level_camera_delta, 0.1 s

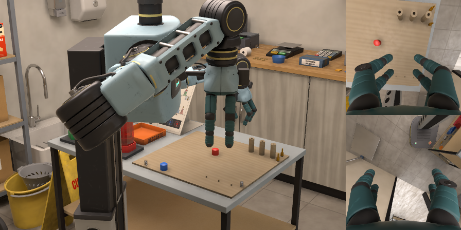R 91 352 921, 0 100 0, 11 0 99, 112, tips 19 -66 131, 19 66 131, -19 66 131, -19 -66 131. L 251 640 1770, 5 100 8, 82 1 -58, 42, tips 18 29 131, 19 -29 131, -19 -29 131, -19 29 131. Base. Camera 839, 0 33 94, 100 1 0

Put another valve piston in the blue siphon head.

R500500500500500500500i500500500m500500500r500500500 L561541501502492498501t500500500i500500500m500500500r500500500 B500500500
